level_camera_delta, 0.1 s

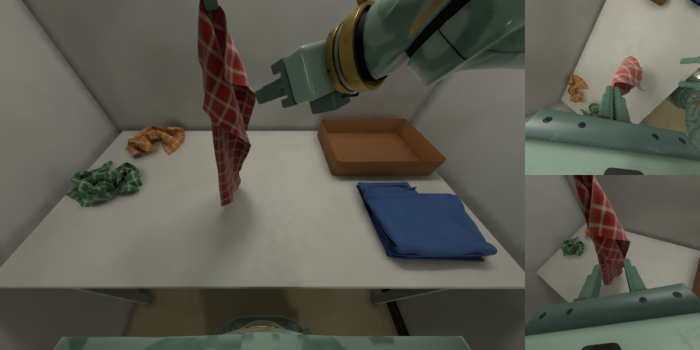R 19 124 288, -54 53 65, 77 0 64, 38. L -83 22 386, 0 94 34, 33 32 -89, 2. Base. Head 0 49. Camera 553, 0 75 66, 100 0 0

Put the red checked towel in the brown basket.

R477487498498514499500 L499500500500500500503 B500500500
